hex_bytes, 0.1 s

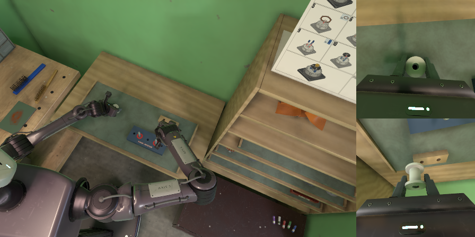R 68 1143 464, 26 83 49, -88 0 47, 39. L -261 1242 620, 32 81 49, 83 0 -56, 40. Base. Camera 1282, 7 91 41, 100 -8 0

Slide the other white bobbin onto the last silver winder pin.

8C38A57747CC7FD7AEBAE8007FA800800800800B8E800800800
